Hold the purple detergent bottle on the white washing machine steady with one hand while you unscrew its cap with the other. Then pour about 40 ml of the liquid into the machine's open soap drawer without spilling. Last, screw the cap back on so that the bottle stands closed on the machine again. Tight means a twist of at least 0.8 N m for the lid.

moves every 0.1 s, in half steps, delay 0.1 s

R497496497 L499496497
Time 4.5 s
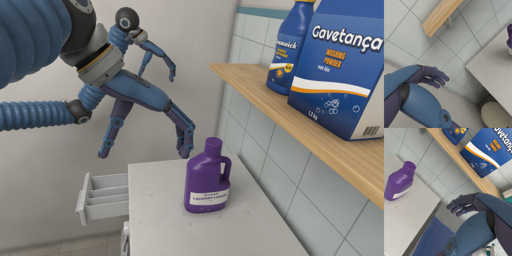C528 R482561333500600500597500526116t515473639i523611642m506611642r489611637e429526207 L465573481500600500403500474116t515527639i523389642m506389642r489389637e376621487

hold
Lr500512501
R499498497 Lr499550491
Li501500500r500573464
Lr502562437
Lr502529444
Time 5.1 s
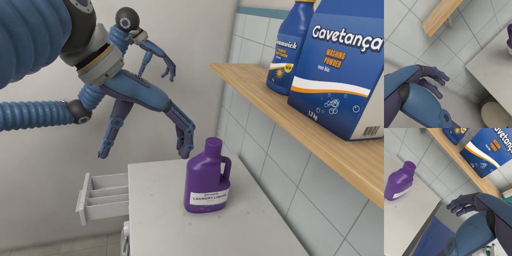C528 R482562333500600500597500526116t515473639i523611642m506611642r489611637e429526207 L465573481500600500403500474116t515527639i523389642m506389642r489439627e376621487

Lr502506470
Lr501500491
hold
R494504500504504495500 L503496486502498501500t500497501i500504500m500504500e499496502
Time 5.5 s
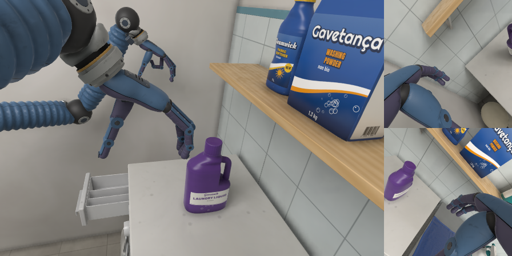C528 R482562333500600500597500526116t515473639i523611642m506611642r489611637e429526207 L465573481500600500403500474116t515527639i524389642m506389642r491469572e376621487

R488514504509512488500 L511498472503494499500t500493502i500507500m500507500e495484509
R480524507512520481500 L522498453504488500500t500490502i500510500m500510500e496472511
R475534510516528476500 L530500439506486500500i500505500m500505500e499458513
R473542513519532473500 L536504428508484501500t500495501i500505500m500505500e508454507
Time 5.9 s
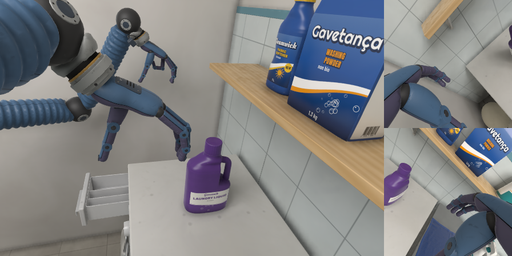C528 R480565334508600505598492517116t515473639i523611642m506611642r489612637e429526206 L468574476500600502405500470111t515522640i524396642m506396642r491468571e375618489

R473542513520532471500 L540504423506482500500t500499501e517450500
R473542515520532471500 L543504422506480500500e521446495
R472544517522534472500 L542504424506480500500e528440489
R474546518523532473500 L540504423506480500500t500500499e529440485
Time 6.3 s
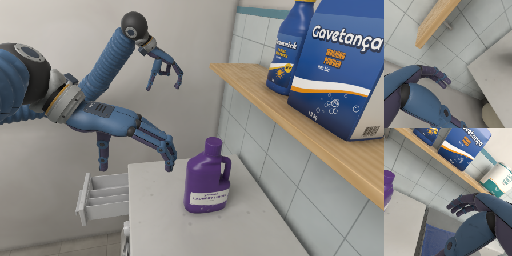C528 R476574338530594514595471491116t515473639i523611642m506611642r489612637e430526208 L477575461498600507409501457100t515516643i524401642m506401642r491468571e377606490

R474550518525532473500 L541504421506482500500e536438478
R476552519527530474500 L541504421509482499500e538436474
R477556521529528475500e542516576 L540506423507482498500e539438470
R479558520530526477500e532496585 L542506424505484498500e541438466
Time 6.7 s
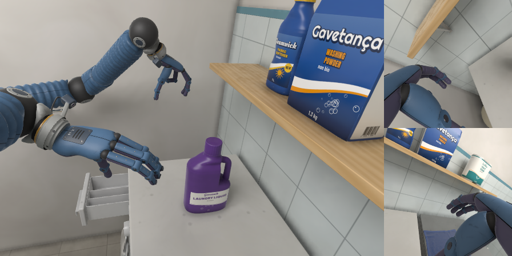C528 R472584343552583521582457463116t515473639i523611642m506611642r489612637e436526220 L486577445496599513416503445100t515516642i524401642m506401642r491468571e384592486

R481560521532524478500e522482592 L541506426505484498500e537436461
R484558520534520479500e515478594 L539508427506486496500e537438459
R486560520537516482500e513484595 L538510429504488495500e535442458
R490560520538514485500e514492593 L537510433505490493500e531442458
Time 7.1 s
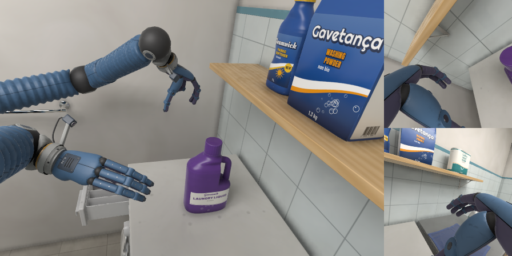C528 R469597348569566528567456440116t515473639i523611642m506611642r489612637e441524239 L495580429495598517424507436100t515516642i524401642m506401642r491468571e392578478

R491562518538512485500e515502594 L535510436503494493500e526444461
R494562517538510485500e516510592 L533514442501496492500e524466464
R495560518540506485500e512512590 L532516444500498489500e529492464
R495562518540506485500e514520593 L533522448501502485500e527514470
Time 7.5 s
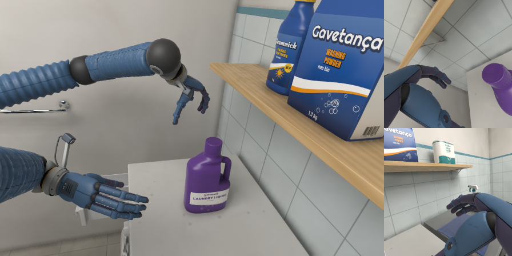C528 R469609353579548538556468424116t515473639i523611642m506611642r489612637e444523258 L503583416499598519428512432100t515516642i524401642m506401642r491468571e398567470

R495562519540504485500e519538589 L532526450500506483500e524524477
R497562520540504485500e531568570 L529526451498508482500e520528482
R497560520540504485500e538588551 L529526453498510482500e517528485
R496554516534504490500e530578546 L524524460499508485500e514526486
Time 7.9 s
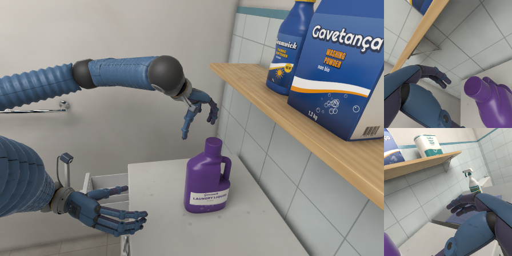C528 R468622358585526546551486415116t515473639i523611642m506611642r489612637e448530276 L511589406510598518428520434100t515516642i524401642m506401642r491468571e402569465

R498538510524504492500e512542547 L519514469498506489500e511520489
R498520506516502493500e502516539 L509504478499504491500
Re502510518
hold
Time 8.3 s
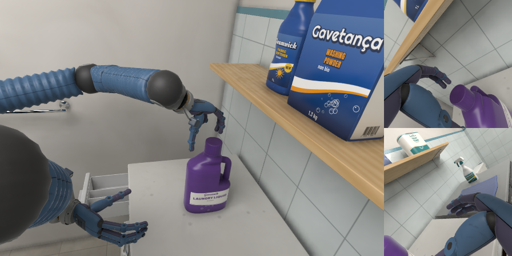C528 R469631360587510548548499412116t515473639i523611642m506611642r489612637e451540285 L516593399519597517427526437100t515516642i524401642m506401642r491468571e404573463

hold
hold
hold
hold
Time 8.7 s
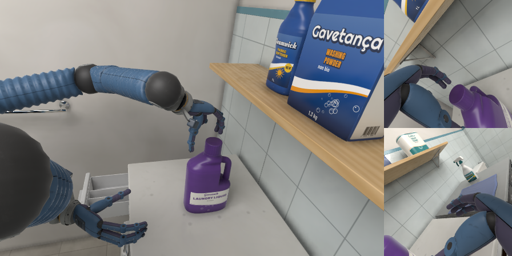C528 R468631361587510548548500412116t515473639i523611642m506611642r489612637e451541286 L516593399520596517427526437100t515516642i524401642m506401642r491468571e404573463

R497494497 L497492497
hold
L498494495
hold
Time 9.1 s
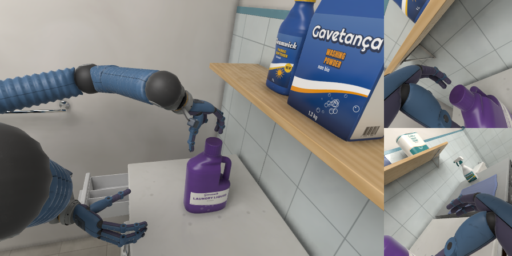C528 R468630360587510548548500412116t515473639i523611642m506611642r489612637e451540285 L516593399520596517427526437100t515516642i524401642m506401642r491468571e404573463

hold
L516502515
L533508530
L536524533
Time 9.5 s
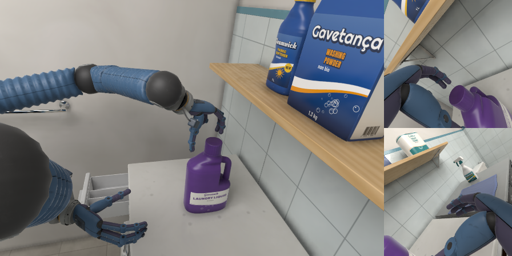C528 R468630360587510548548500412116t515473639i523611642m506611642r489612637e451540285 L518593400520596517427526437100t515516642i524401642m506401642r491469571e404573463

L529536524t500499500i500502500m500502500
L515542512500498500500t500496501i500505500m500505500
L504538501i500505500e503520499
L497520497t500497501i500504500m500504500
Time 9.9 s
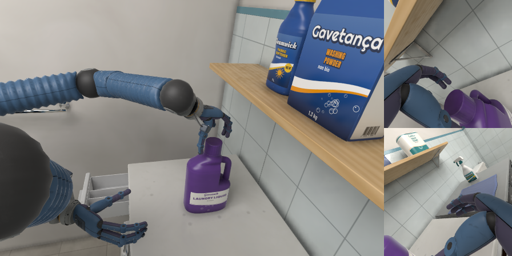C528 R468631361587510548548500412116t515473639i523611642m506611642r489612637e451540285 L524601406519597517427526437097t515515642i524403642m506403642r491469571e405578463

L496504499
hold
Lt499499501i500502500m500502500
Lt500495499i500505500m500505500
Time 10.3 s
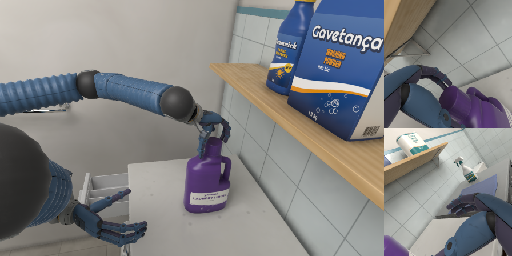C528 R468630360587510548548500412116t515473639i523611642m506611642r489612637e451540285 L524604406519597517427526437090t515512643i524407642m506407642r491469571e404578464

Li500505500
Lt500496498i500505500m500505500
Li500505500m501505500
Lt500496498i500505500m501505500
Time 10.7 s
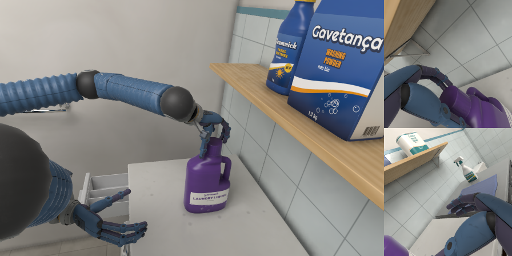C528 R468630360587510548548500412116t515473639i523611642m506611642r489612637e451540285 L524604406519597517427526437083t515510643i524412642m506412642r491468571e404578464

Lt500496500i500505500m500505500
Lt500501500i500505500m500505500
Li500505500m500505500
Li500505500m500505500
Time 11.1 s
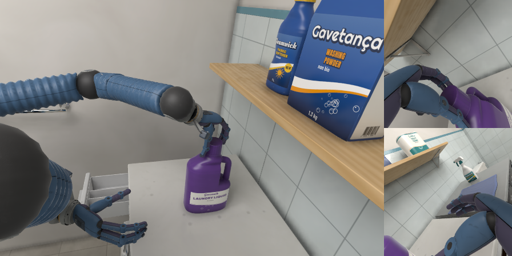C528 R468630360587510548548500412116t515473639i523611642m506611642r489612637e451540285 L524604406520597517427526437073t515506641i524419642m506418642r491468571e404578464

Li500505500m500505500
Li500505500m500505500
Li500505500m500505500
Lt500499500i500501500m500501500
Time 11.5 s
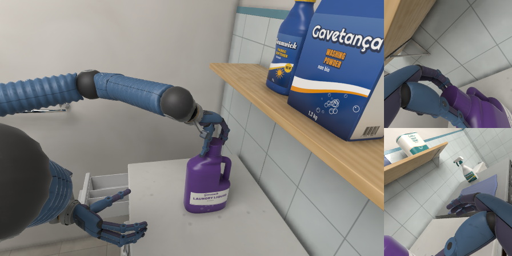C528 R468630361587510548548500412116t515473639i523611642m506611642r489612637e451540285 L524604406519597517427526437069t515509641i524425642m506425642r491469571e404578464

Lt500478505i499510498m500510497r500500498
Lt501455505i498521494m499520492r500500496
Lt502437501i497530490m499528488
Li496530489m499529487r500500496
Li496531489m499530487r500499496
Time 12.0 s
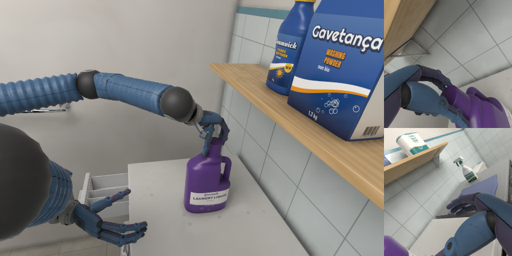C528 R468630360587510548548500412116t515473639i523611642m506611642r489612637e451540285 L524604406520596517427526437058t515498645i524425642m506425642r491468567e404578464

Lt504448496
Lr500499497
Lr500499497
hold
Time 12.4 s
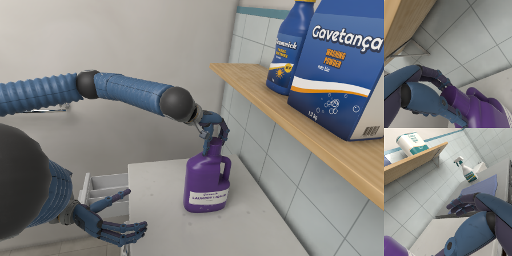C528 R468630360587510548548500412116t515473639i523611642m506611642r489612637e451540285 L524604406520597517427526437054t513494646i524426642m505425642r491467563e404578464

Lt504449496r500499497
L499496497
Lt505449496r500499498
Lr499498498
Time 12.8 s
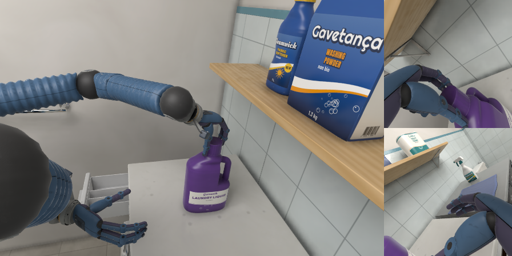C528 R468630360587510548548500412116t515473639i523611642m506611642r489612637e451540285 L524604406520597517427526437055t513495646i524425642m505425642r491466559e404578464

L497492497
L494474493500502500500t505449497m501530487
L490456488500508500500
L482452480498524499500
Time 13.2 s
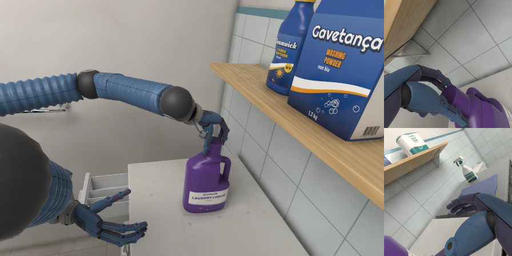C528 R468631361587510548548500412116t515473639i523611642m506611642r489612637e451540285 L524603405520597517427526437056t514495645i524425643m505424643r490464557e404578464

L473460475498542499500e474500533
L471478476498554499500e466514545
L474484477498558499500t504450498e463520546
L476492478498560499500e465522542
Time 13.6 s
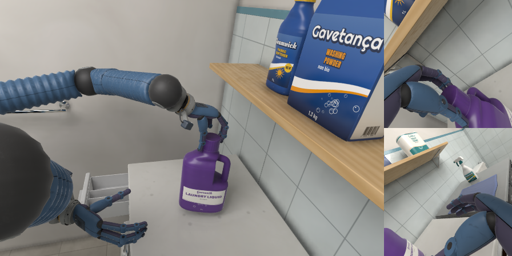C528 R468630360587510548548500412116t515473639i523611642m506611642r489612637e451540285 L520597401524596511413526459056t514496645i525425643m507424643r490464557e399577470

L480488479498560499500e466522538
L479488481498560499500e467522535
L480492479498560499500e475524527
L481486482496560499500e476520523
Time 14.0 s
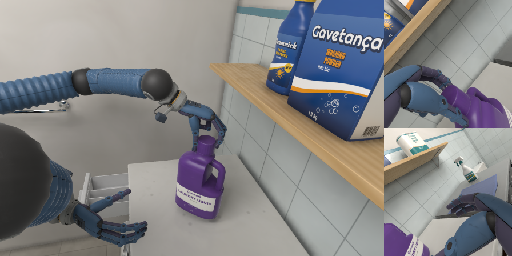C528 R468631361587510548548500412116t515473639i523611642m506611642r489612637e451541285 L516598396526597500403526500054t514493646i525425643m507425643r490464557e391582479

L481490482496560499500e483524517
L483490483498560499500e493526508
L484490481498560499500e503530499
L486490482498558499500e510534491
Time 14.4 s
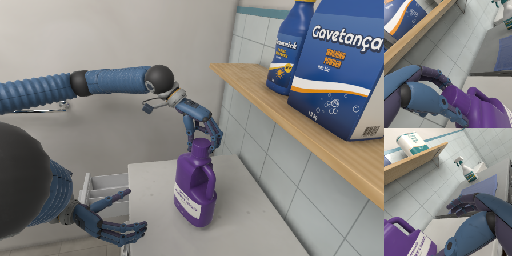C528 R468631361587510548548500412116t515473639i523611642m506611642r489612637e451540285 L512597392524596488413527541054t514494646i525425643m507425643r490464557e387586483

L485488483498558499500t505452497m499530488e517536483
L486488482497560501500e525538473
L486490482497560501500e533536465
L484490481498560499500e540532457
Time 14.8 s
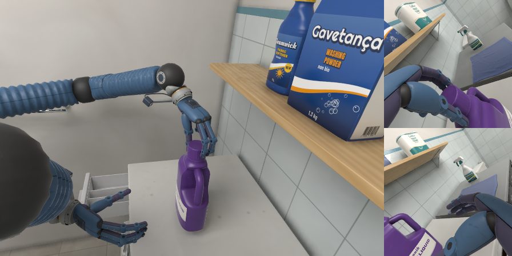C528 R468630361587510548548500412116t515473639i523611642m506611642r489612637e451540285 L509597389517596479438527573055t515494646i525425643m507425643r490464557e390592480

L484490479498560499500e542526452
L484490479498560499500e546516447
L484490479500560500500e548508441
L483490478500558500500e552502437
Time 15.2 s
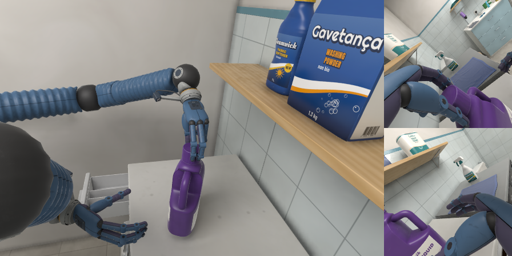C528 R468630361587510548548500412116t515473639i523611642m506611642r489612637e451540285 L506597385507596472476529592055t515495646i525425643m507425644r490464557e398597472

L483490476502558501500e553496430
L482490474502560501500e549488429
L479490471502560501500e548486426
L479492471502554501500e544488429
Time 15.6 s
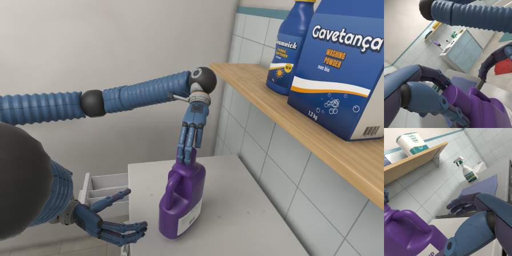C528 R468630361587510548548500412116t515473639i523611642m506611642r489612637e451540285 L502597380495596471517529594055t515495646i525425643m507425644r490464557e407597460

L480496473502546501500e537492437
L481510476502530501500i495531490m498529488e520504460
L482518480502514501500e506510483
L487510489
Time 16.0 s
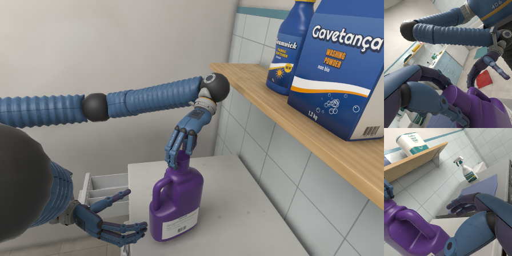C528 R468630360587510548548500412116t515473639i523611642m506611642r489612637e451540285 L498599375486596474547529583055t516495646i525425643m507425644r490464557e413597449

hold
L498490499
hold
R500496500 Lt502451497
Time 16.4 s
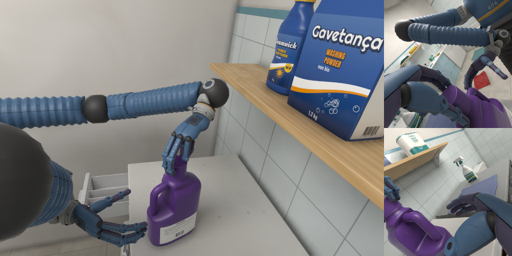C528 R468630360587510548548500412116t515473639i523611642m506611642r489612637e451540285 L496602374485596475548529583055t516495646i523425643m505425644r490464557e413598449

R517498506500498500500 L497492497
R534502517500496500500 L496496499
R546504524500494500500 L498498499
R553504529 L498498499
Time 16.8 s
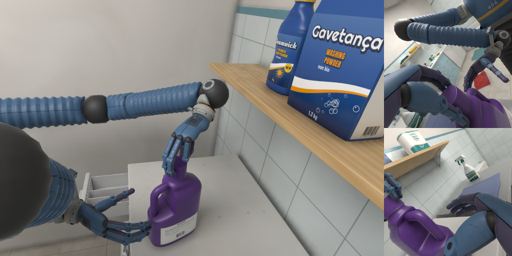C528 R472631362586510549549500413116t515473639i523611642m506611642r489612637e451540285 L496602374485596475548529583055t515495646i523425643m505425644r490464557e413598449

R553504529 L498496499
R551504530502498501500e502510511 L498496499
R551502530e501508513 Lt501451497i497531490
R549500529 L497494497
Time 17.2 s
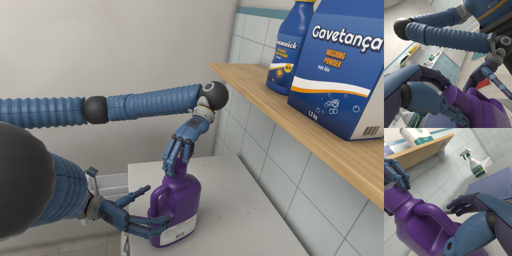C528 R484633369585510551551500414116t515473639i523611642m506611642r489612637e451541287 L496604374485596475548529583055t515495646i523425643m505425644r490464557e413599450

R542502525
R531500519
R518498509
hold
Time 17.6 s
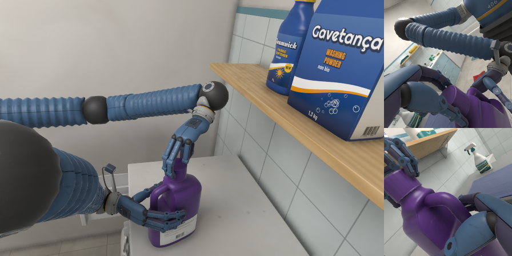C528 R493634375585510551552500414116t515473639i523611642m506611642r489612637e452542289 L496604374485596475548529583056t513495645i524424643m505424644r490464557e413599449

hold
Rt500502501i500498500m500498500r500498500
Rt500504502i500495500m500495500r500495500
Ri500495500m500495500r500495500
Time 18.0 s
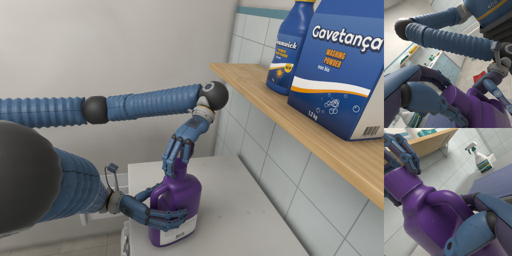C528 R494634376585510551552500414116t515473639i523610642m506611642r489611637e452542289 L496603374485596475548529583056t513495645i524424644m505424644r490464557e413599449

Rt500504502i500495500m500495500r500495500
Rt500505501i500495500m500495500r500495500
Rt500506501i500495500m500495500r500495500
Ri500495500m500499500r500495500
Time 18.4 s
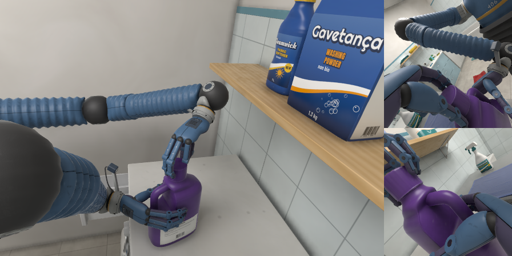C528 R494634376585510551552500414111t515478641i523604642m506604642r490605637e452542289 L496603374485596475548529583056t513495645i524424644m505424644r490464557e413599449

Rt500507500i500501500m500501500r500501500 Lt505451498
Rt500506503r500501500
Rt500508501
Rt500525506i499485501m500492500r500496501
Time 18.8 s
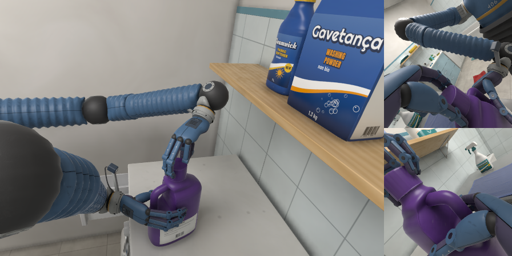C528 R494634376585510551552500414104t515485642i523603642m506604642r489604637e452542289 L496603374485596475548529583056t513495645i524424644m505424644r490464557e413599449

Rt501547503i499471500m500485500r500493501
Rt502564497i498462497m500480499r500491501
Rt503561495r500492500
Rt504558495i498462496m500480498
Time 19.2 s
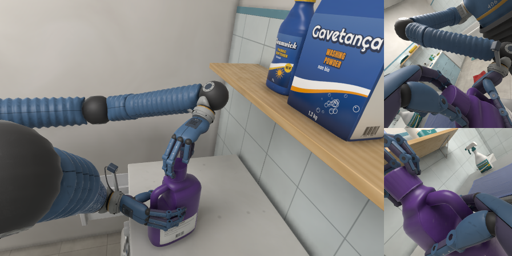C528 R494634376585510551552500414086t514500646i523600643m506602642r489603638e452542289 L496603374485596475548529583056t514495646i524424644m505424644r490464557e413599449

Ri497460496m500478498r500490500 L496494499
Rt505553496r500489500
Lm501529488
hold
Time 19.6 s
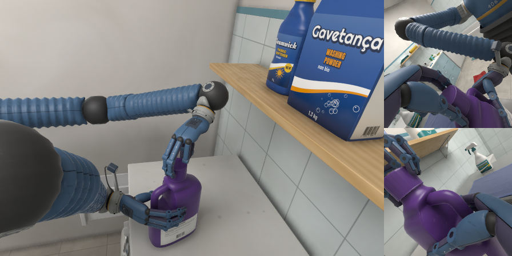C528 R494634376585510551551500414083t513503647i523601643m506602643r489603638e452542289 L496603374485596475548529583056t514495646i523424644m505424644r490464557e413599450

Rt506558496i498461496m500480498r500491500
hold
hold
Rt507555496m500478498r500489500 L496494499500492500500
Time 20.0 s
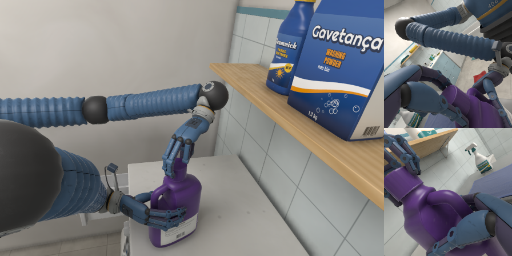C528 R494634376586510551551500414084t513503646i523601643m506602643r489603638e451542290 L496603374486596475548529583056t514495646i524424644m506424644r490464557e413599450

L496494499500480500500
L494494500500472500500
L494494500500466500500
L494494500500462500500e471512542
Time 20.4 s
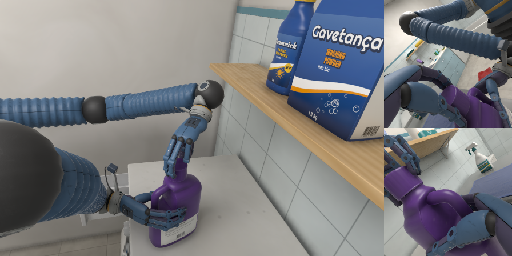C528 R494634376585510552552500414085t515501646i524601643m506602643r489603638e451542289 L496603374488596473537529588055t510494645i525425644m508423644r490464557e410601454

L494494498501460498500t512451498
L494494498501458498500
L496494499501452498500t518451498m496532486e462508550
L494494498501444498500t521451498
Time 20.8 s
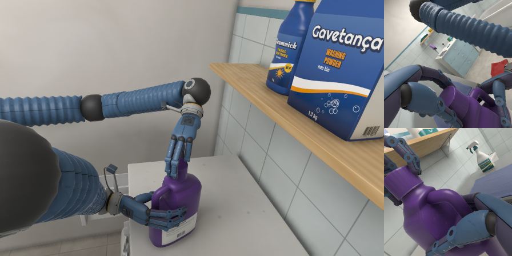C528 R494634376584510553554500416084t515503647i524601643m506602643r489603638e451542288 L496603374495596471513530595053t501492644i526426643m510422645r490464557e404603463

L494494498501434498500
L493494497501422498500t525451499m496533486e442486568
L493494495503412499500t526450498i493528489e439464569
L493494495503412497500e447448559
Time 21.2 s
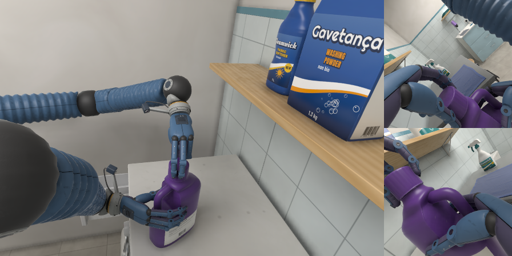C528 R494634376583510555555500417083t516503647i524600643m505602643r489603638e451541288 L496603374507596471473529592053t500492644i527427643m510422645r490464557e395602475

Rt504554496i496460496r501488501 L492494493501418496500t518450496i494531488e464462538
L492494493501424498500t510451496i496534488m499531487e482476519
L493494491500424500500
L493494491500422500500t502453497m500530488
